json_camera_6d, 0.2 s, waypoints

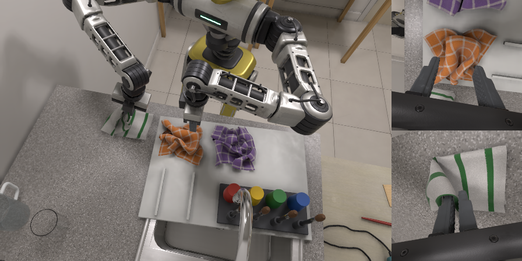R -232 -67 884, -31 38 87, 93 31 19, 8. L -2 -32 782, -3 46 89, -20 87 -45, 49. Base. Camera 1011, 3 -46 -89
{"right": {"position": [-0.232, -0.067, 0.884], "rotation": [0.198, -0.868, 0.455, 0.930, 0.313, 0.192], "gripper": 0.008}, "left": {"position": [-0.002, -0.032, 0.782], "rotation": [0.979, 0.191, -0.066, -0.200, 0.868, -0.455], "gripper": 0.049}, "base": [0.000, 0.000, 0.000]}

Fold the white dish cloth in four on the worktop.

{"right": {"position": [-0.221, -0.060, 0.892], "rotation": [0.199, -0.869, 0.453, 0.921, 0.323, 0.216], "gripper": 0.008}, "left": {"position": [-0.002, -0.031, 0.782], "rotation": [0.979, 0.191, -0.066, -0.200, 0.868, -0.455], "gripper": 0.049}, "base": [0.000, 0.000, 0.000]}
